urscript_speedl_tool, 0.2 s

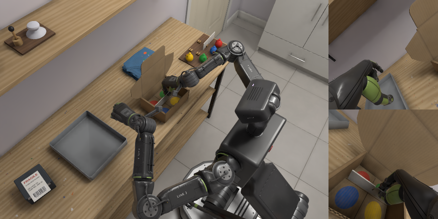R 51 1152 914, -5 100 5, -80 -7 60, 0, tips 15 39 124, 23 52 126, 7 51 125, -10 43 56, -22 42 51. L -162 1017 674, -30 91 29, 65 42 -63, 49, tips 15 -3 124, 15 -90 125, 6 -43 74, -10 -40 66, -22 -39 60. Base. Camera 2015, 2 82 57, 100 -3 0

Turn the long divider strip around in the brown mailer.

speedl(in_tool([-0.001, -0.007, 0.018, -0.01, -0.04, 0.06]), a=5) # right
rq_move(255) # right
set_thumb([0.000, 0.000, 0.000]) # right
set_index([0.000, 0.000, 0.000]) # right
set_middle([0.000, 0.000, 0.000]) # right
set_ring([0.000, 0.000, 0.000]) # right
set_little([0.000, 0.000, 0.000]) # right
speedl(in_tool([0.000, 0.000, 0.000, 0.00, 0.00, 0.00]), a=5) # left
rq_move(126) # left
set_thumb([0.000, 0.000, 0.000]) # left
set_index([0.000, 0.000, 0.000]) # left
set_middle([0.000, 0.000, 0.000]) # left
set_ring([0.000, 0.000, 0.000]) # left
set_little([0.000, 0.000, 0.000]) # left
set_base([0.000, 0.000, 0.00])
